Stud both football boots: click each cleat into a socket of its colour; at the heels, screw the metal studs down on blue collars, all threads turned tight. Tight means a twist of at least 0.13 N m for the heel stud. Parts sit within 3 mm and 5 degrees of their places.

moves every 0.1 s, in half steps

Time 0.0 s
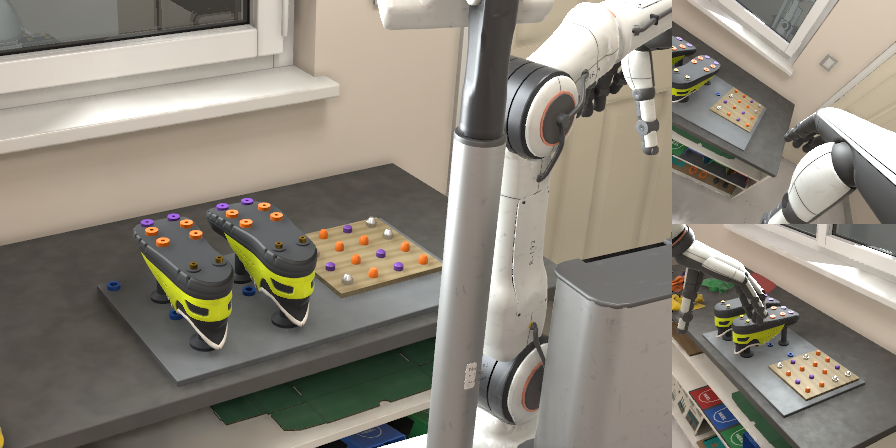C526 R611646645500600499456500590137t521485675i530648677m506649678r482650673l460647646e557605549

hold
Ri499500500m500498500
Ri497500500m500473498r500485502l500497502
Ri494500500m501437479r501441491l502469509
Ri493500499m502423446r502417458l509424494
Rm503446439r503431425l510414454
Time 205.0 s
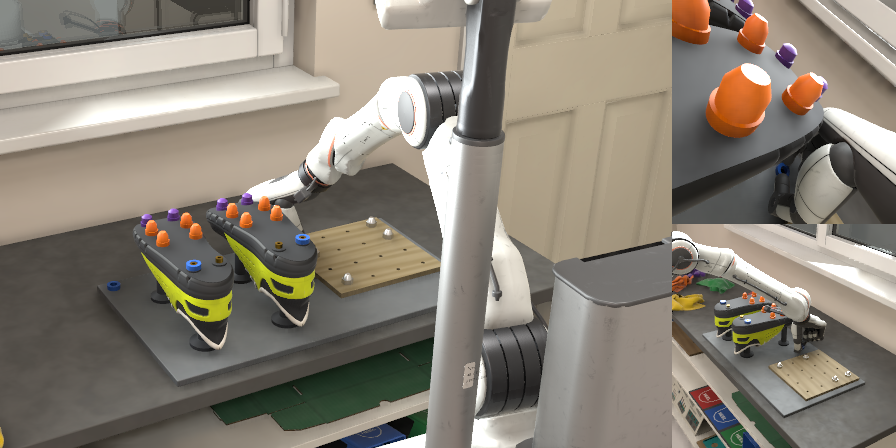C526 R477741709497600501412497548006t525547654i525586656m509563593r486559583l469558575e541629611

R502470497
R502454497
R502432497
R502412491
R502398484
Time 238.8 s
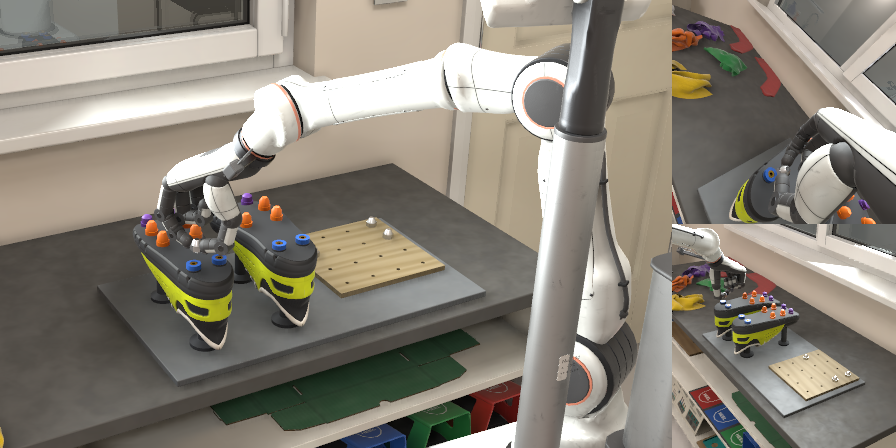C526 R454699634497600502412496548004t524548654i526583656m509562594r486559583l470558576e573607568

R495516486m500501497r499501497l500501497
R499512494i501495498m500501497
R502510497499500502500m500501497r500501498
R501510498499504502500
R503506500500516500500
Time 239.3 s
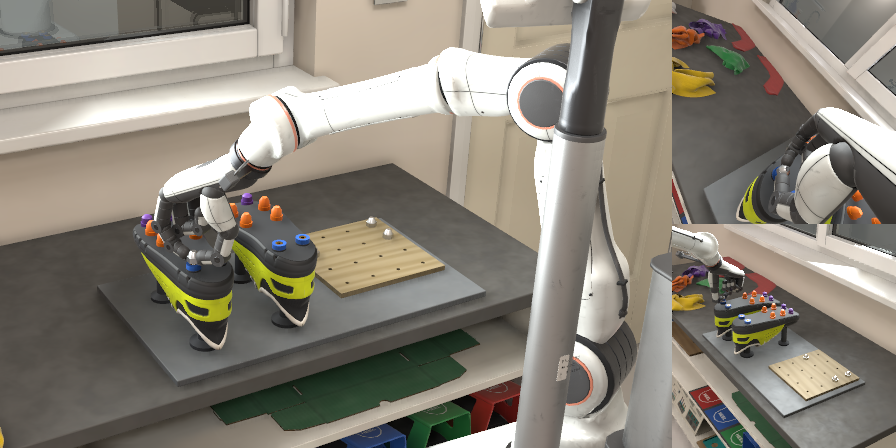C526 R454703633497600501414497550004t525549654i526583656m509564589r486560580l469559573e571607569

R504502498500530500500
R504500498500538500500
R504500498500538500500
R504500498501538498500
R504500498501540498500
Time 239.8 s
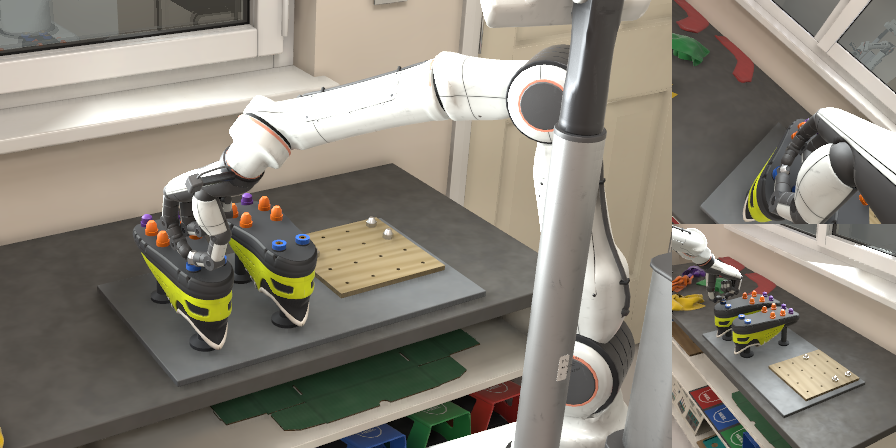C526 R454703633497600502436497576004t524549654i526583656m509564589r486560580l469559573e570607567

R503500500503540500500
R503500500503536500500
R503498500501522498500
hold
hold
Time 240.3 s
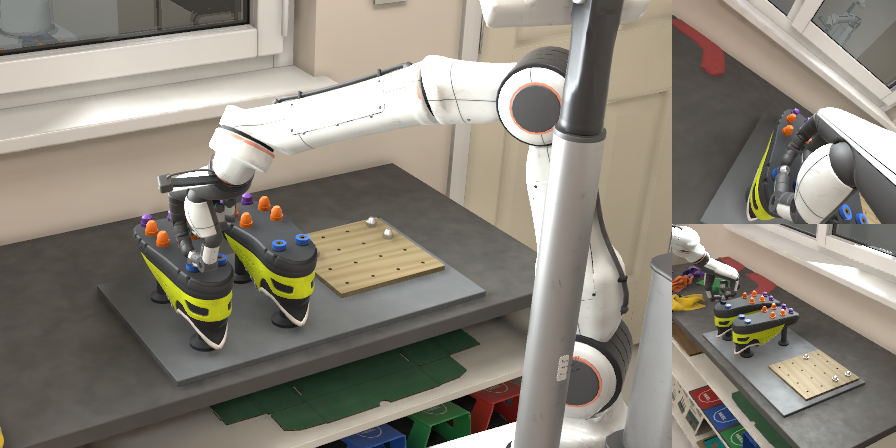C526 R454703633498600503453496588004t524549654i526583656m509564589r486560580l469559573e567608567

R503500500t501504498i501495498r500501499l500500499
R503502500t500501500i500498500r500500499l500500499
Rt500499500i500501500r500499500l500500501
R503500500t500499500r500500501l500500501
R503498500t500498500i500502500
R503496500t500497500i500503500
R504486501t500494501i499507500m500499502r500499502l501499501
R509478505m500499508r500498506l500500504
R520478513497494498500t500498500m500497511r500499506l501498506
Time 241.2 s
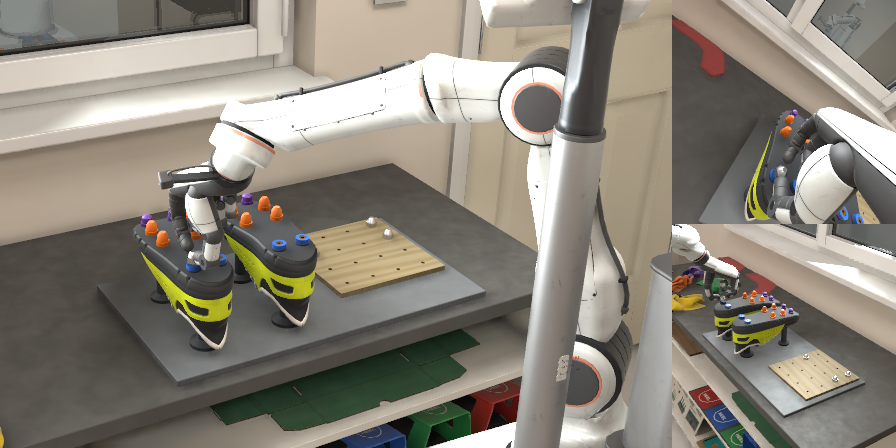C526 R455701633498600503453496588013t524542655i525590657m509563592r486559583l468558575e568608567

R534484524493488492500m500498510r500499504l501499504
R550486544489482491500m500500507r500500503l502497505
R562486561488474493500m500501505r500500503l501498504
R562484576490470497500r500500503l501498504
R556482584493470499500r500500503l500500503
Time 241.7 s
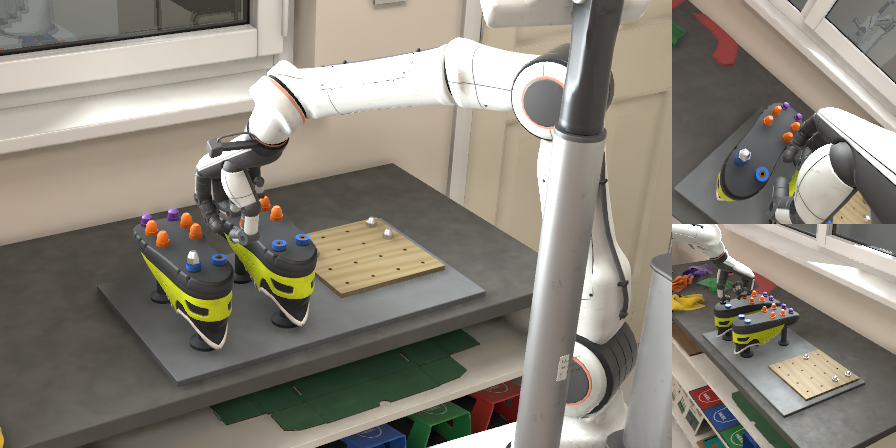C526 R468697646505600495437507577013t524542654i525592657m509562605r486559590l470555582e573607569

R550486589498470503500r500500503
R545490598504470508500r500499502
R541496603508470509500r500499502
R535502601513472510500
R531510600514476511500
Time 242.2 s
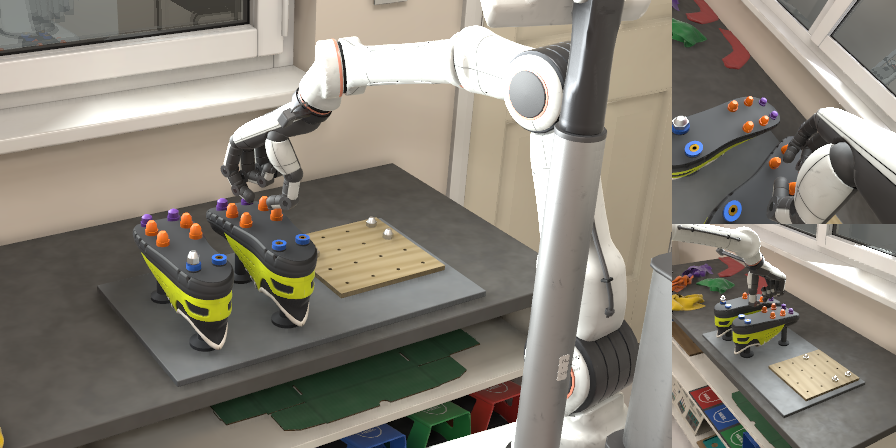C526 R479696672500600498417501556013t524542654i525592657m509562605r486558593l469555584e572609579

R530514602517478511500
R528520601520478510500
R528528598521482512500
R534544587517490508500
R540562572506498502500
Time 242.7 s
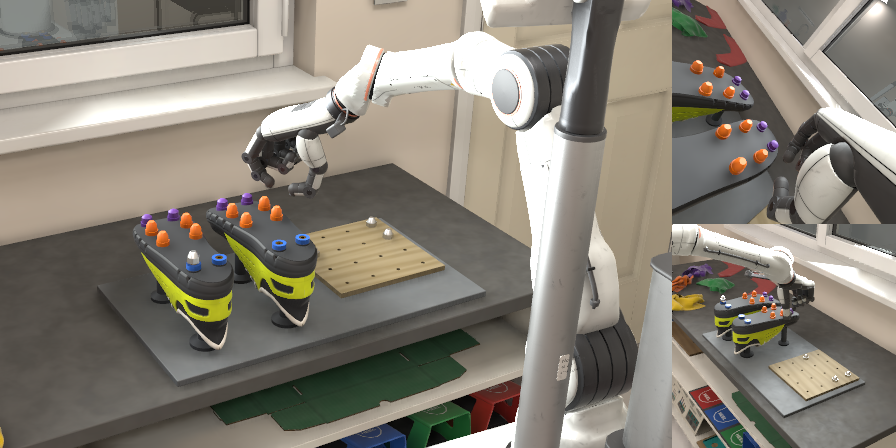C526 R486703700491599512409487540013t524543654i525592657m509562605r486558594l469555584e569615594

R541578555497504498500
R544588542492508497500
R542592528491508495500
R536588518489508494500
R527574514489506494500
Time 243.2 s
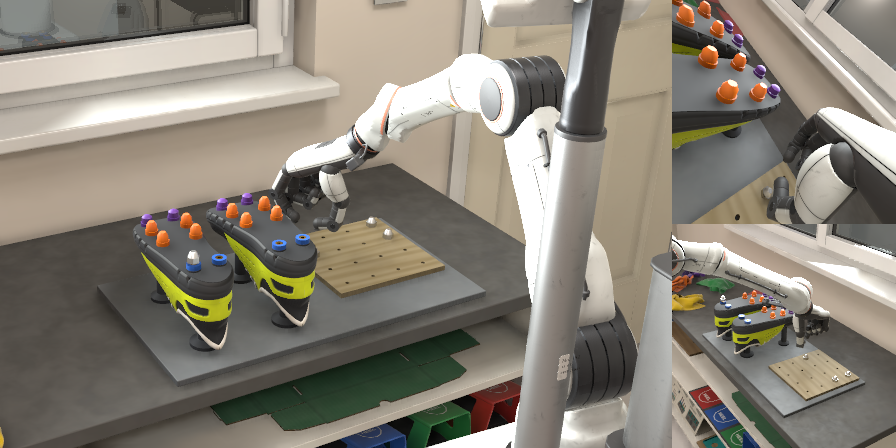C526 R497726710495600505411493546013t524543654i525592657m509562605r486558594l469555584e568623608

R519556508492504497500
R513540503
R507530501
R503518500
R501506498
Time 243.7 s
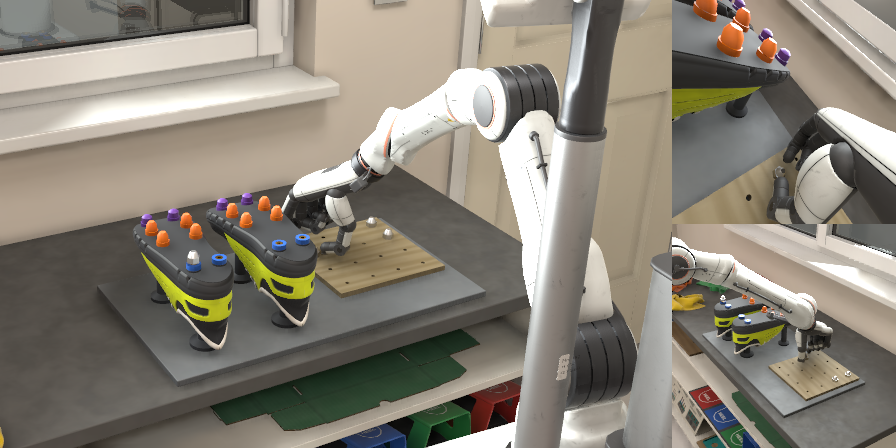C526 R500737711496600501412496548013t524543654i525592657m509562605r486558594l469555584e567627613

hold
hold
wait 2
R500498497
hold
R500498497
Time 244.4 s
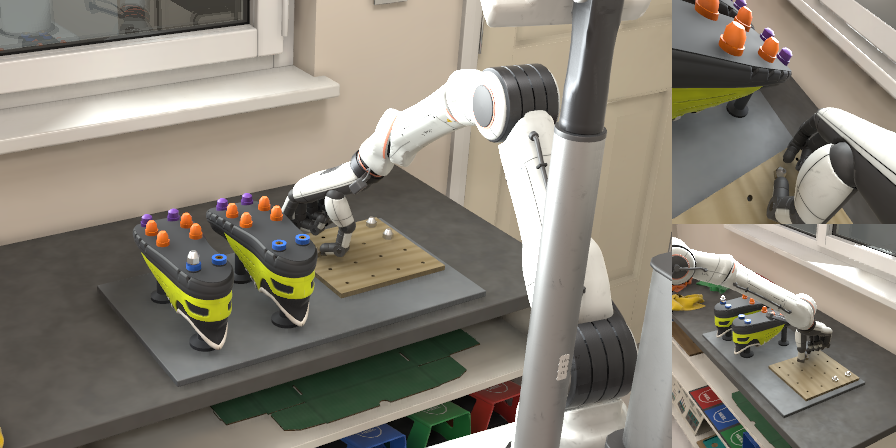C526 R500737711496600502412496548013t524543654i525592657m509562605r486558594l469555584e567627613

hold
hold
R501506498498502499500t500501501i500498500
R503516500t500507501i500493500
Rt501500500i500499500
Rt500502499i500497499m500500498r500500498l501500498
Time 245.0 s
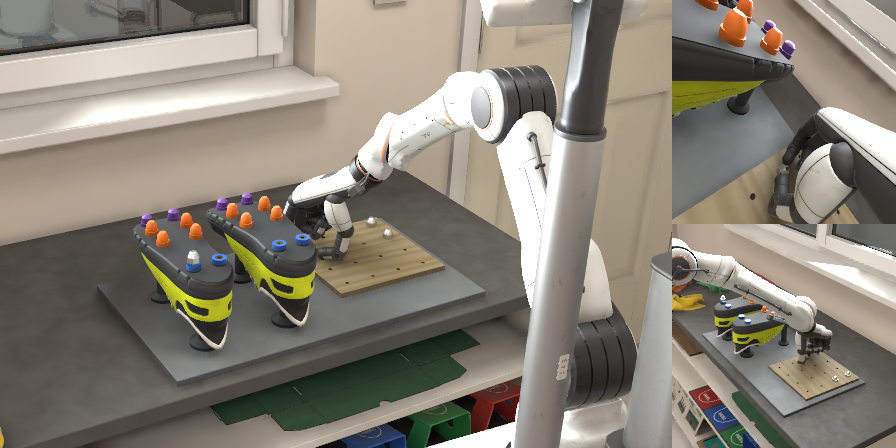C526 R500740711497600501413497548009t525545655i525588657m509562605r486558594l469555584e566628614

R501498498t500502499i500498499m500499495r500500496l501501496
Rt500503499r500500496
Rt500500501i500499500m499500503r500500502l500500502
Rt500503501i500496501
hold
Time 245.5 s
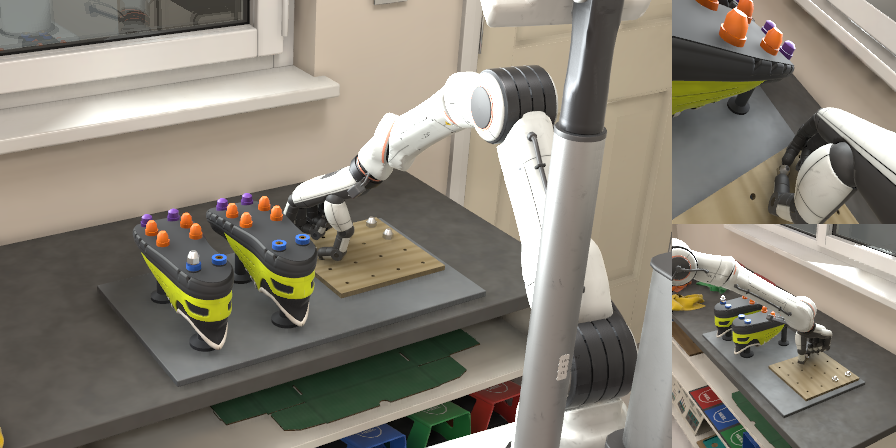C526 R500740711497600501413497548004t524548655i525585657m509561605r486557593l470556584e566628614

Rt500504500i501496500
Rt500501499i500498499m500501500
R501498498t500502498i500497498m500500496r499500496l500500497
R501490498i500497498l501500496
R500480497t501504498i501496498m500500495r500500496l501501496
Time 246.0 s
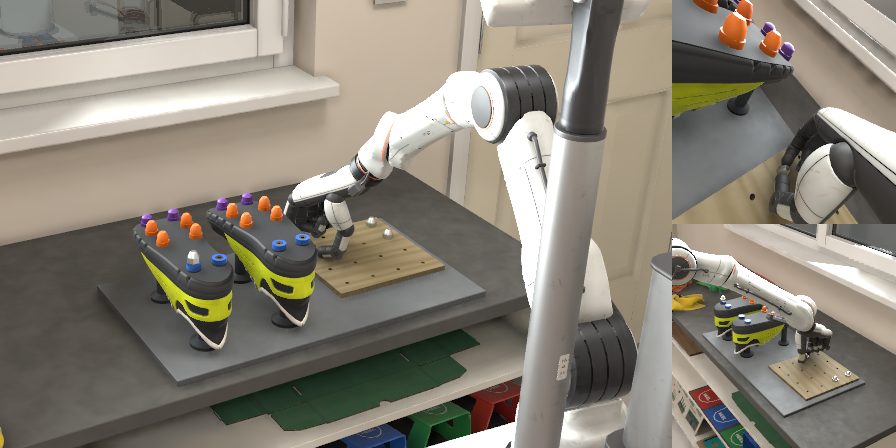C526 R500739711497600501413497548003t524549654i525584657m509562601r486557590l470556581e566627613

R499472494m500500495r500500496l501501496
R496468489
R492452481t500503499m500500496r500501496l500501497
R488436470
R481416460
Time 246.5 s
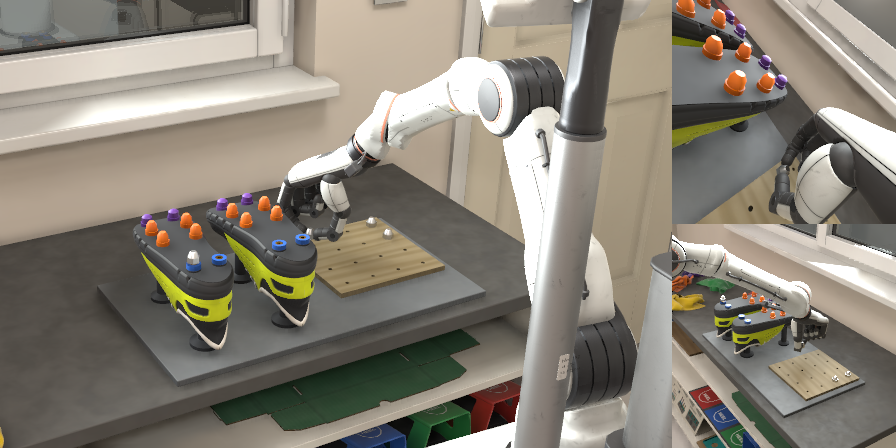C526 R497726706496600501413496549003t524549654i526584657m509562595r486558585l469558577e567622607

R475406450
R473404443m500501499r499501499
R472406438
R467414431
R463422423
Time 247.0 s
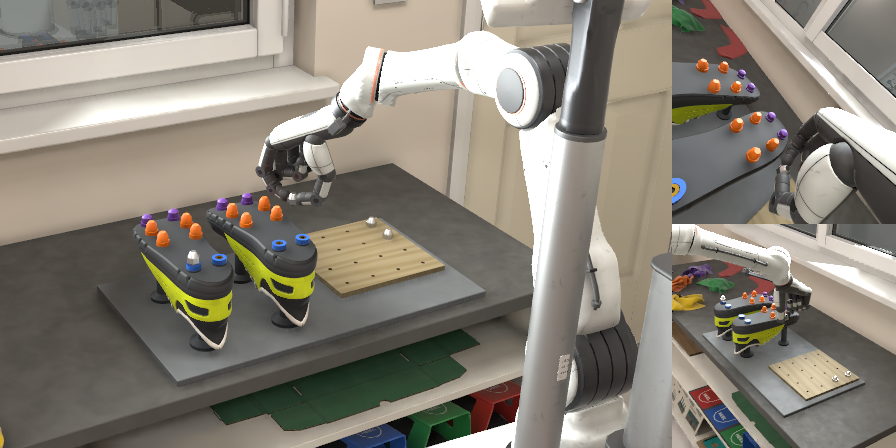C526 R489702690497600502413496549003t524549654i526584657m509563594r485559584l469558576e571613591

R458434417
R456448410
R454466403
R453480400
R452496399
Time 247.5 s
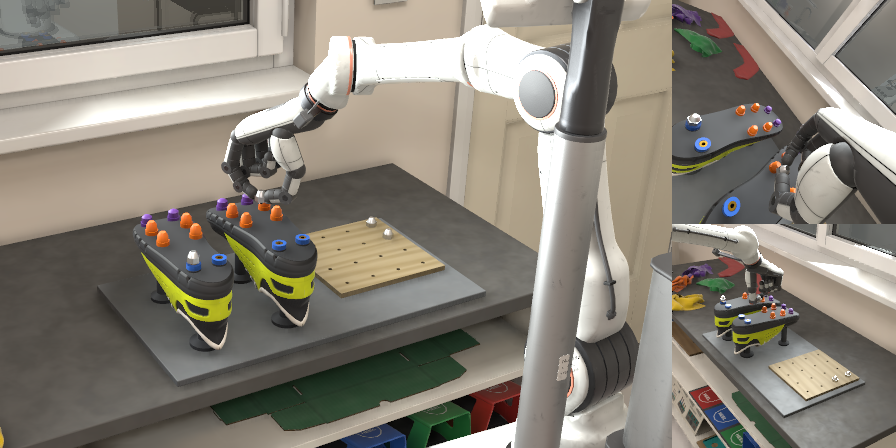C526 R476692665497600502413497549003t524549654i526584657m509563594r485559584l469558576e574608575

R452508399
R454518403
R459520412
R469520433499498502500
R478514453
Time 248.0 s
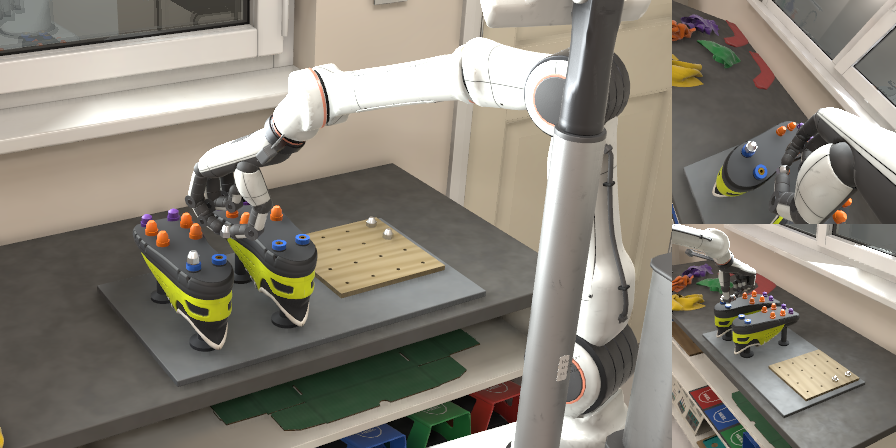C526 R465697643497600502412496548003t524549654i526584657m509563594r485559584l469558576e577606568

R491508475
R499502492
hold
hold
hold
hold
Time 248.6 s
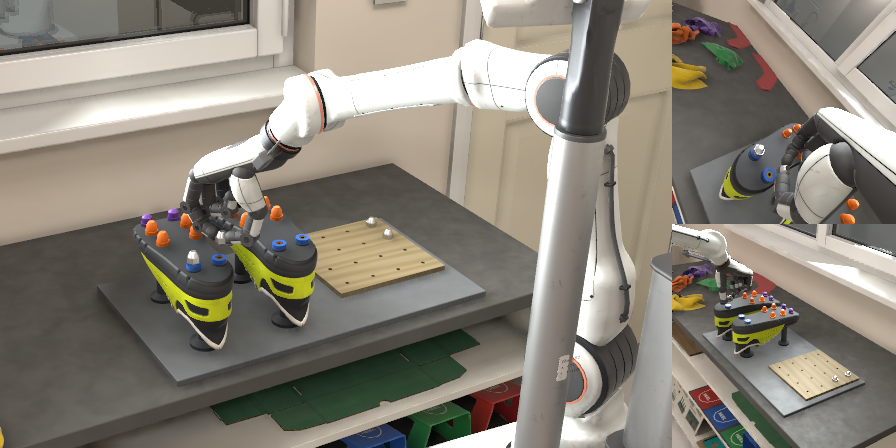C526 R464698641497600501412496548003t524549654i526584657m509563594r485559584l469558576e577606567

R504498501
hold
hold
hold
R499508492t501505498i500495498m500500499r500501499l501500499
R497518485t502506498i501494498m500501497r500501497l500501498
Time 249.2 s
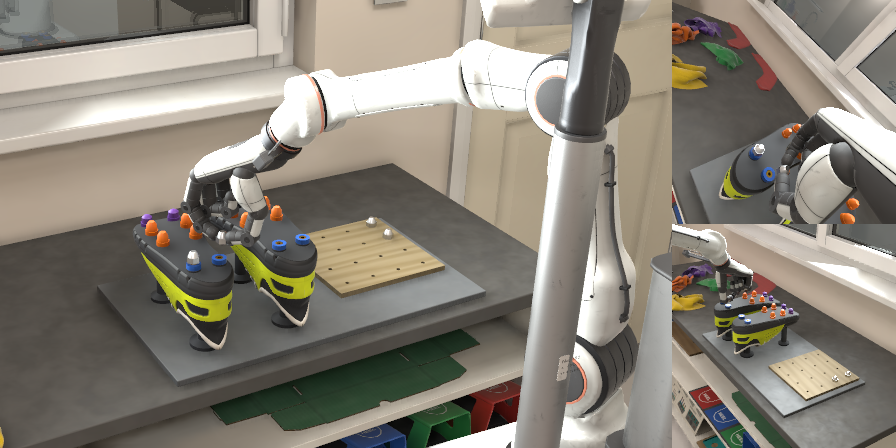C526 R464699640497600501412496548003t524549654i525583657m509563594r486559584l469558576e577606567

R495518486m500501497l500501497
R498512493m500501497r500501497
R502510497r500502498l500501498
R504510498500502500500
R503504500500516500500
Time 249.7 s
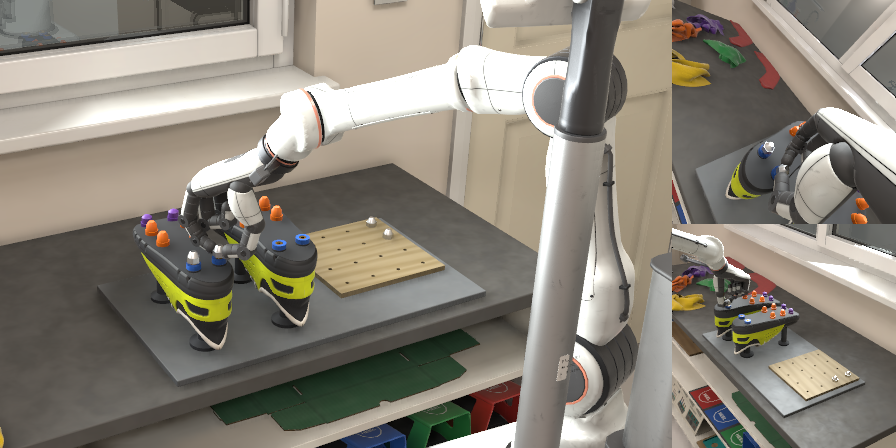C526 R463703639497600501413496549003t525549655i526583657m509564590r486561580l468560573e576606568

R504502498500530500500
R502502497500536500500
R502502497500538500500
R504500498501538498500
R504500498501540498500
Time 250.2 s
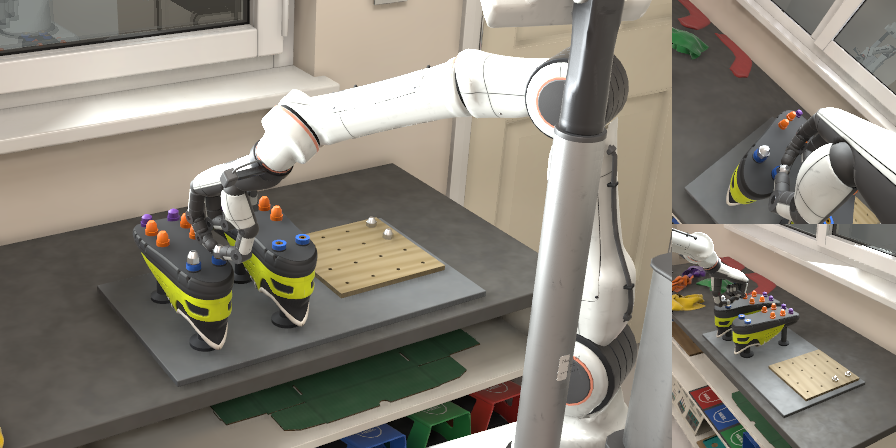C526 R463703639497600502432497574003t525549654i526583657m509564590r486561580l468560573e576606566

R501502498501540498500
R501500498501536498500
R503500500503524500500
hold
hold
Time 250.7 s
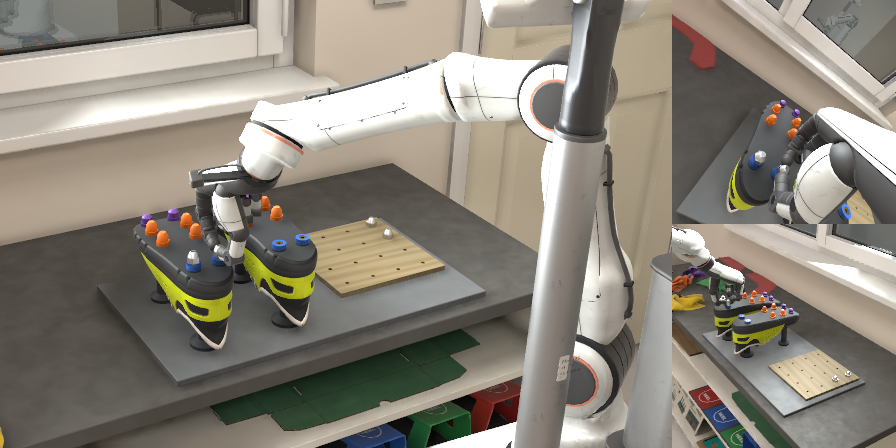C526 R464703639498600504453496588003t525549655i526583657m509564590r486561580l468560573e573607566

hold
Rt500503499i500497499
R501502498498500499500t500501500i500499500
Rt500499500i500501500
R503500500t500498500i500502500
Rt501497500i500502500
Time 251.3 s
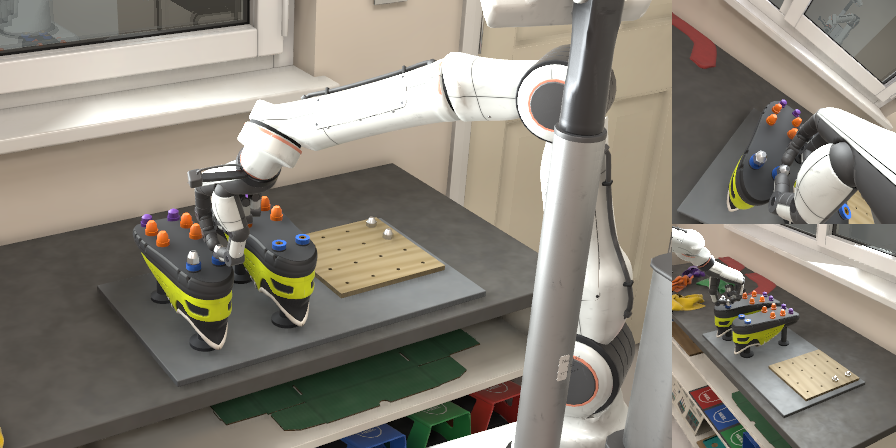C526 R463703638498600503453496588006t525548655i526585657m509564590r486561580l468560573e573607566

R503496500t501497500i500502500
R502486501t500494500i499507500m500499505r500499502l500499502
R503474502t499496500i499505500m500499508r500497508l501497507
R507466513502504504500m500500508r500498506l501498504
R513464528504506505500m500500508r500496506l501498507
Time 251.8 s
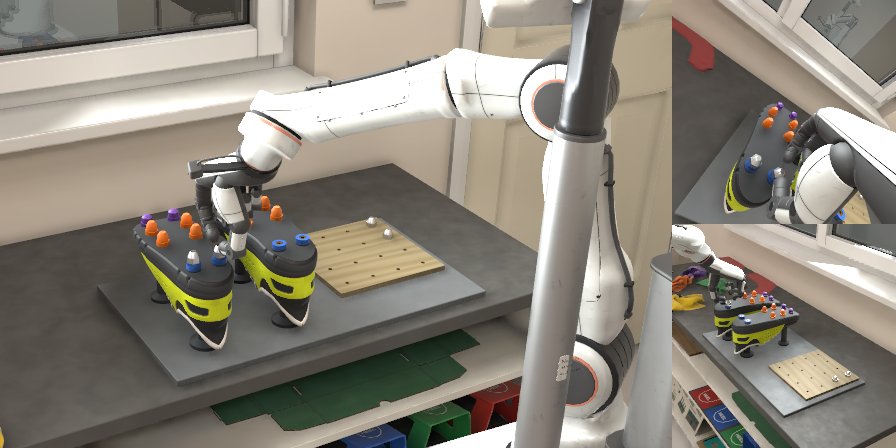C526 R464699640497600504454495589014t525542655i525591657m509563597r486559586l469557578e574606565

R535472550502512504500m500499507r500497505l501499506
R554484567500516503500
R571498578500520500500r500500503
R579506577501522498500m500500502r500501502l501500501
R583514575500520497500r500501502
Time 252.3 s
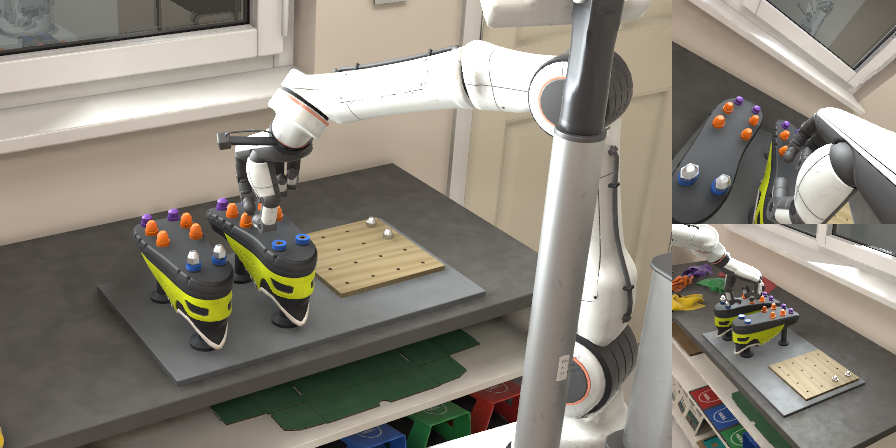C526 R478696657496600505468494595014t524542655i525591657m509562604r486556592l470556584e578606566

R586518572496518495500r500501502
R589528562493512489500
R592536551489504484500
R594544543484496482500
R593548540478488483500
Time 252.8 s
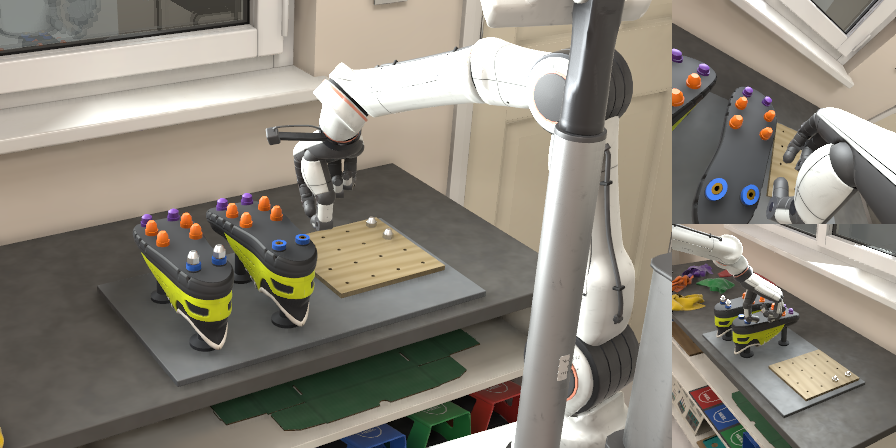C526 R503704672506600495475507597014t524542655i525591657m509562605r486557594l470556584e577607571

R591550543477482487500
R586550549477478490500
R580550557478474496500
R568546566482470504500
R556540574488466509500
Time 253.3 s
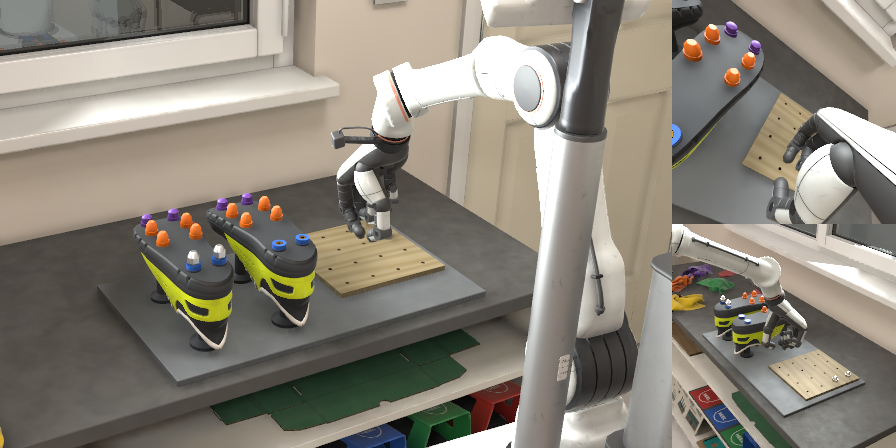C526 R523717684516596477458528587014t524542655i525591657m509562605r486557594l470556584e575611587

R544536583496464512500
R534530587502466517500
R528528591508468519500
R525524595515468519500
R519522596519470518500
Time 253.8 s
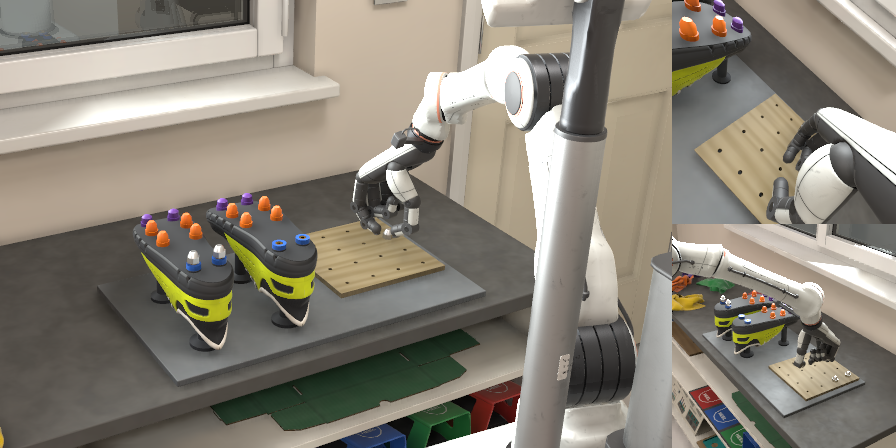C526 R534727710509598481427519566014t524542655i525591657m509562605r486557594l470556584e576622609

R515520595522474517500
R511522587523476516500
R507524569522478514500
R502524547517484511500
R497526523511490506500
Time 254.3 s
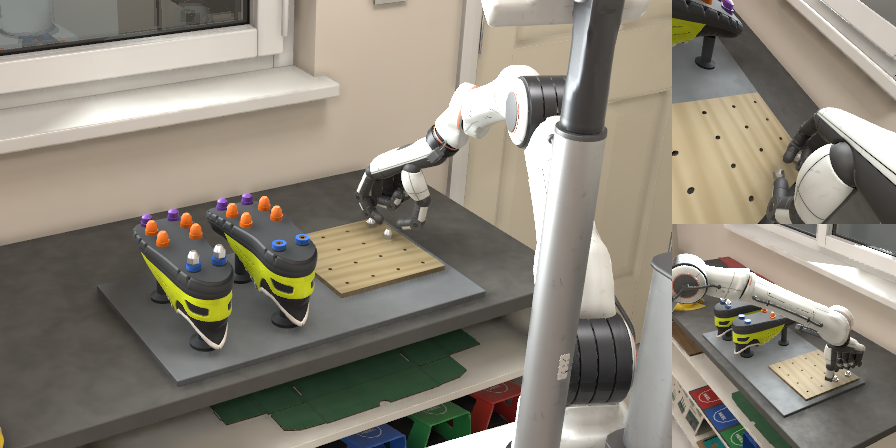C526 R536733731499600497414500551014t524542655i525591657m509562605r486557594l470556584e580634624

R497524508
R498516499503500502500
hold
hold
hold
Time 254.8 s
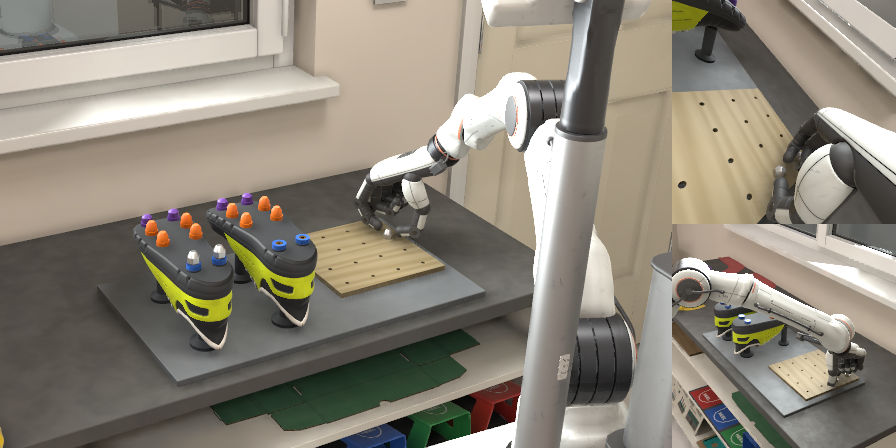C526 R536738733496600501413496548014t524542655i525591657m509562605r486557594l470556584e580635625

hold
hold
R497498498
hold
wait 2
R501506496501500498500t500506500i501494500
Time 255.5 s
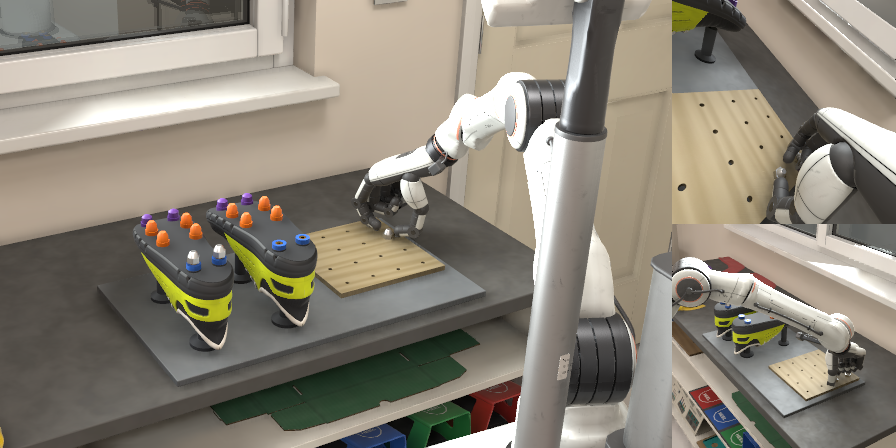C526 R535738733496600501413496548014t524542655i525591657m509562605r486557594l470556584e580635625

R501514496t500510500
Rt500509500i500494499
R501504498t500501500i500494499
Rt500496499i500498499
R501500498t500498498i500497498m500500497r500501497l500500498
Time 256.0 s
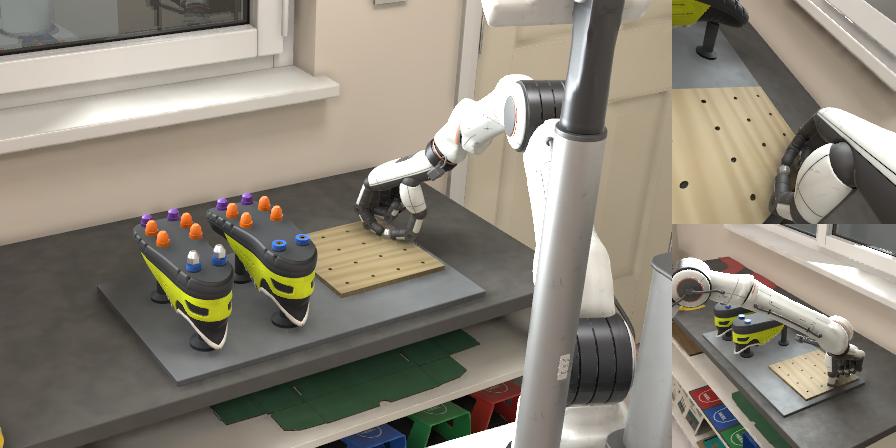C526 R535740733497600501413497548004t524548654i525584657m509562605r486557594l470556584e579636625

Rm500499495r500500496l500500496
Rt500503500i500497500r500500496
Ri500498500m500500495r500500496l501501496
Rm500500495r500500496l501501497
Rt500503499i500497499r500501496l500501497
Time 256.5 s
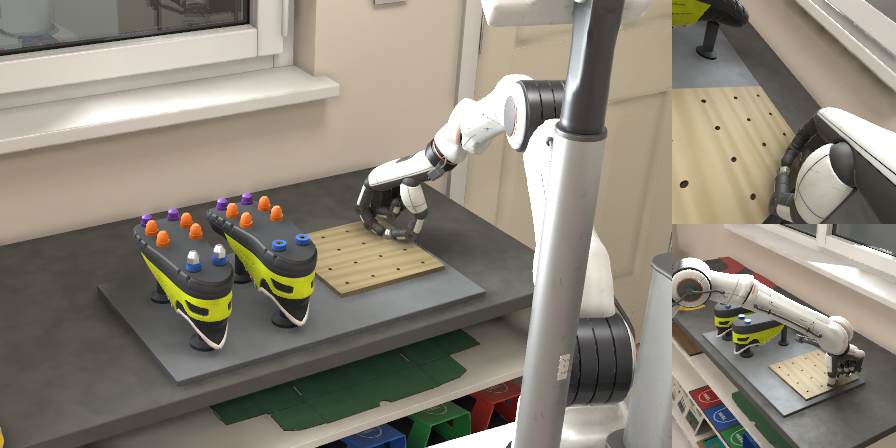C526 R535740733497600501412497548003t524548654i525583656m509561598r486557587l470557579e579636625

R501498498m500501497l500501497
R501490498t501503499r499502498
R500480497
R495474491
R489470479
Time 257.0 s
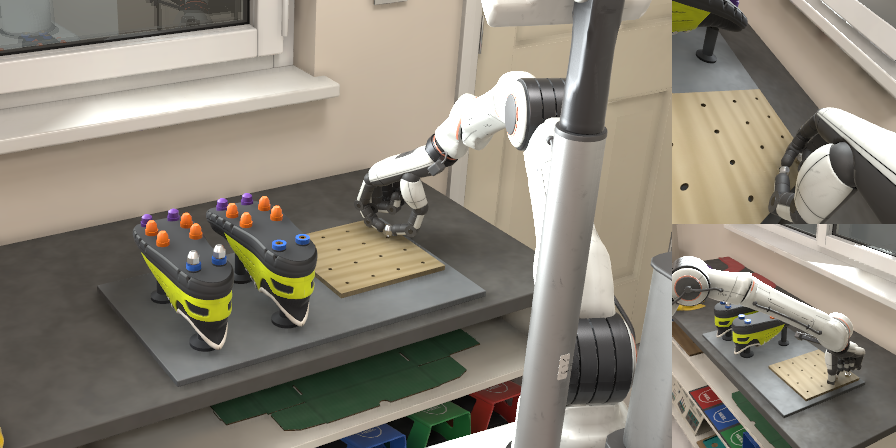C526 R535737732497600501412497548003t525548654i525583657m509562595r486559584l469558576e579634624

R477464462
R467456444
R457450428
R452446419
R450448415
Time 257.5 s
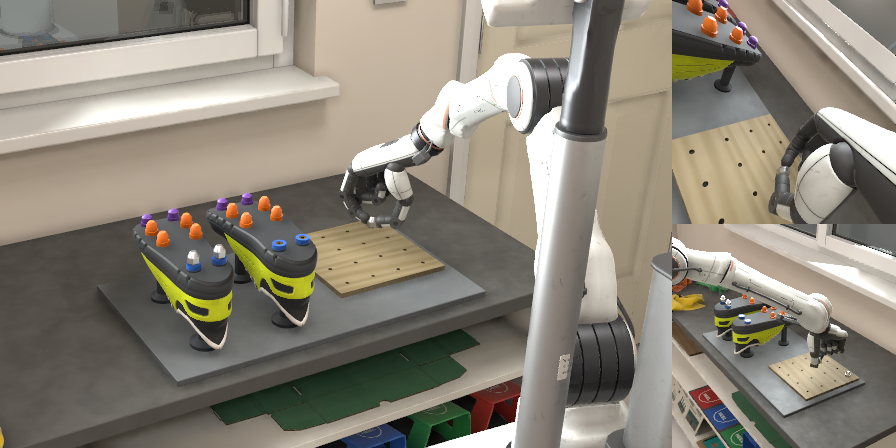C526 R525725717497600502413496549003t525548654i525583657m509562595r486559584l469558576e577622610

R448448414
R450452415
R448452411
R449454412
R446454413
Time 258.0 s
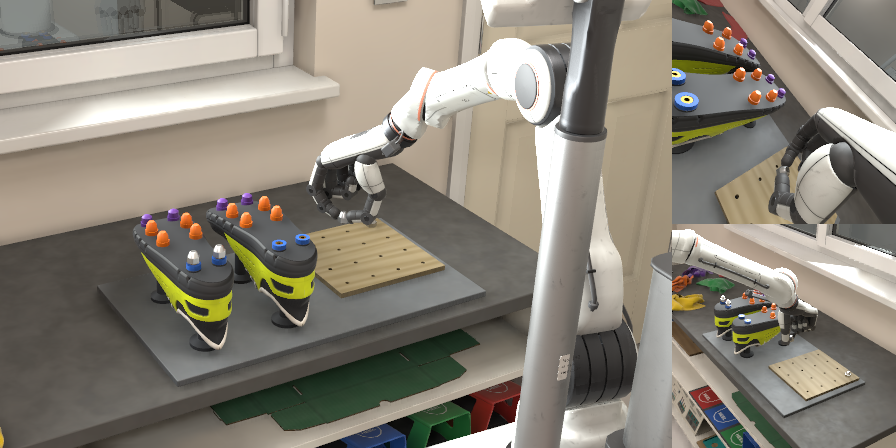C526 R511712693497600502413496549003t525548654i525583657m509562595r486559584l469558576e577611589

R448456414
R448458411
R449460409
R446464410
R450470415
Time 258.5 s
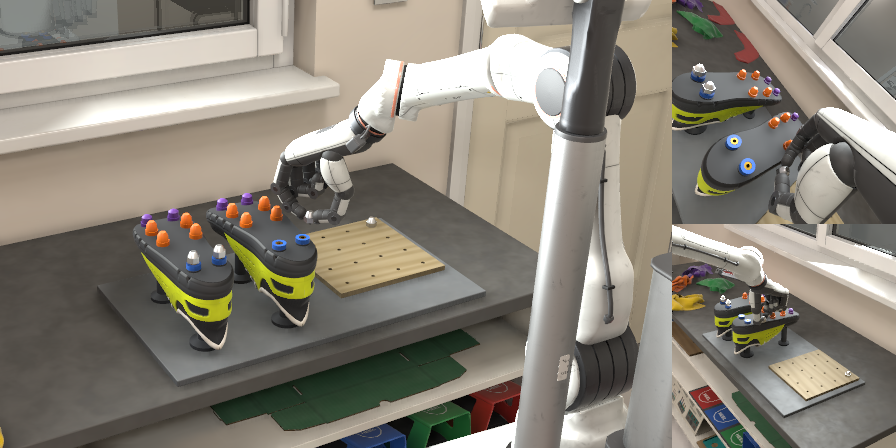C526 R496702670497600502413496549003t525548654i525583657m509562595r486559584l469558576e580607572

R453476420
R464484436
R473490453
R487496475
hold
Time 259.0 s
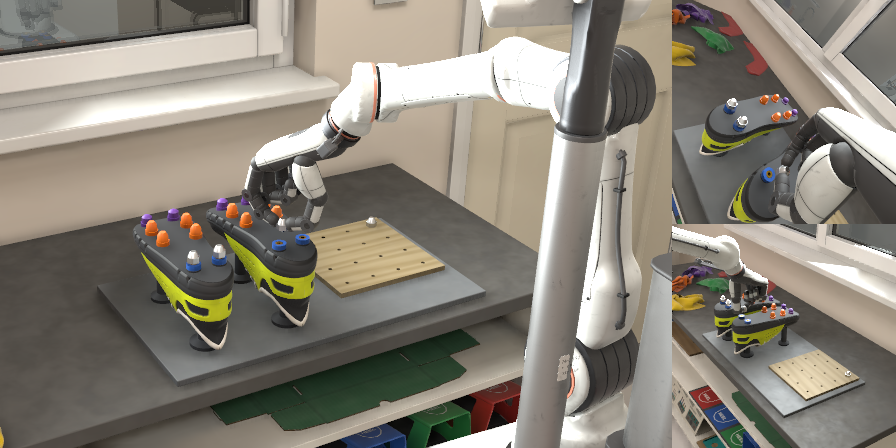C526 R487698654498600502413497548003t525548654i525583657m509562595r486559584l469558576e583606565

hold
hold
R502498501499498502500
hold
R499502494t500505498i501496498m500500498r500501498
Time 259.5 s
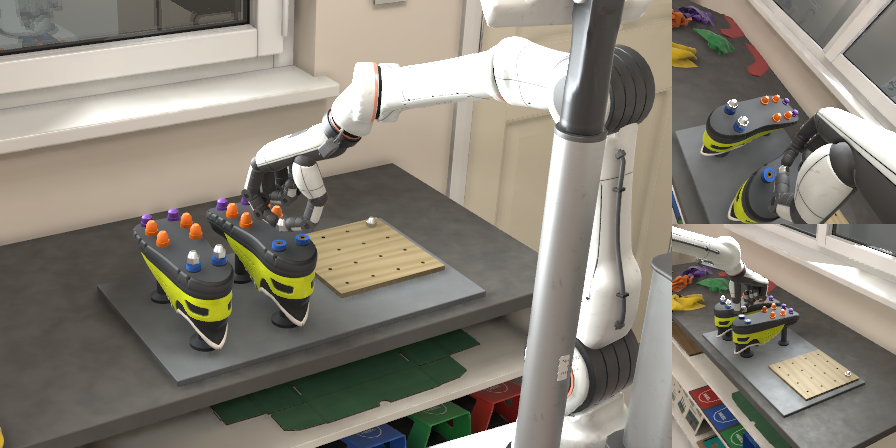C526 R487698655497600501412497548003t525548654i525583657m509562595r486559584l469558576e583606565

R495512486t500506498i501495498m500501497r500501497l500501498
R494516485i501494498m500501496r500501497
R496514492m500501497r500501497l500501498
R500510497499500502500t501506498
R501510498i501494497m500500498r500501498l500500499
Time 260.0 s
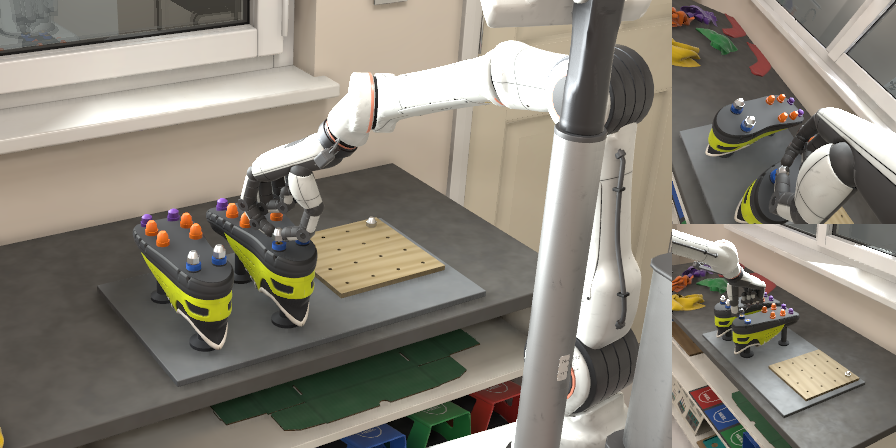C526 R485701652497600501412497548003t524549654i526582657m509564590r486560581l469559573e582606565

R503508500500508500500
R503502500500524500500
R503502500500534500500
R503502500500538500500
R501502498500538500500
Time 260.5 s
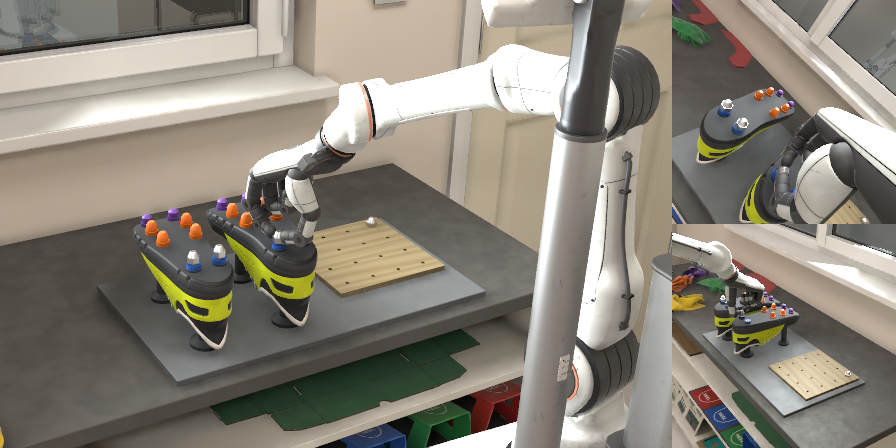C526 R486702652496600501425497566003t524548654i526582657m509564589r486561580l468559573e584605563

R501502498501536498500
R501502498501536498500
R502502497501538498500
R503502500501532498500
R503502500501518498500
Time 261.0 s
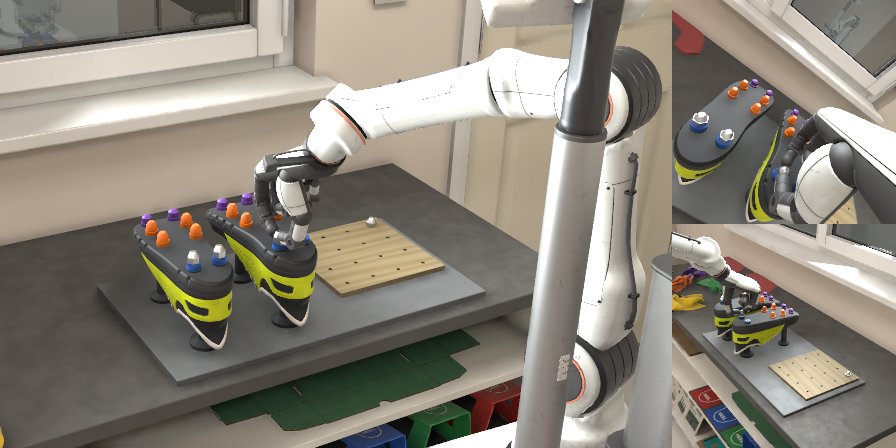C526 R486702652497600503450496587003t524548654i526582657m509564589r486561580l468559573e584605562

hold
hold
Rt501505498i501495498
R500504500t500502499i500498499
Rt500499500i500501500
R503502500t500499500
